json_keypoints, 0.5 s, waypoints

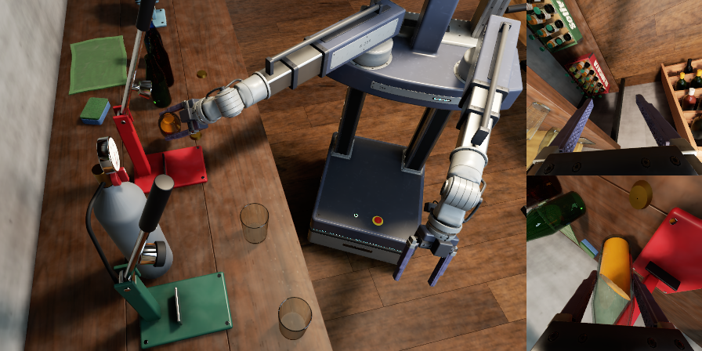R 503 -686 113, 5 -83 -56, 69 43 -58, 60. L 730 49 40, 49 -9 -87, -20 96 -21, 80. Camera 1151 -199 932, -55 -17 -82, -28 96 -1
{"right": {"points": [497.1, -586.2, 179.9, 474.8, -702.8, 136.0, 530.6, -668.3, 89.7]}, "left": {"points": [671.0, 59.9, 144.1, 719.9, 96.9, 29.5, 740.0, 1.3, 50.8]}}

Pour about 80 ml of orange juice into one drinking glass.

{"right": {"points": [540.3, -496.2, 178.7, 530.3, -613.1, 135.9, 555.6, -575.8, 83.7]}, "left": {"points": [670.9, 59.8, 144.3, 719.8, 96.7, 29.7, 739.9, 1.1, 51.1]}}
